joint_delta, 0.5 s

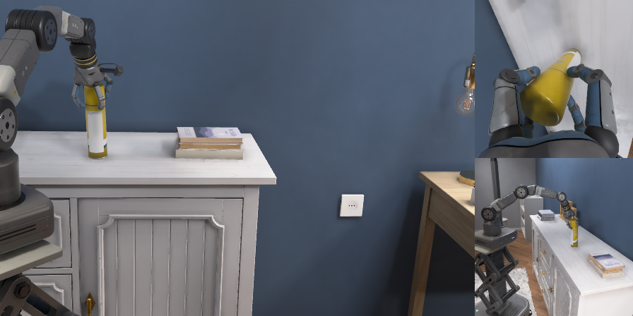R joints -29 49 53 0 51 -136, 550 293 1060, 39 22 -90, -90 31 -31, 56, tips 0 -36 123, 35 0 123, 0 34 122, -34 0 123. Torso joints 261. Camera -658 -1117 1462, 77 57 -29, 61 -79 5

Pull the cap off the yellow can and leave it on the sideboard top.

R500433616499489500494t500502500i496500500m500497500r504500499
